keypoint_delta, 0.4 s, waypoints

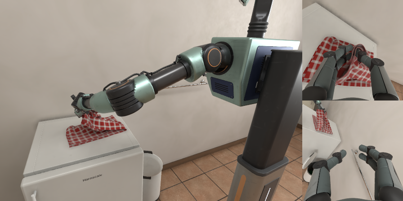R 374 202 1181, -97 17 14, -1 -69 72, 30, tips 0 -24 145, 12 23 147, -12 23 146. L -376 411 866, -32 56 77, 68 -43 60, 0, tips 0 10 147, 12 -7 148, -12 -6 147. Camera 1419, 1 35 94, 100 -4 0

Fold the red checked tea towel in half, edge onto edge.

R500500500500503497500497504t500500500i500501499m500500500 L465525477513492509515496511t500464475i500529482m500527484
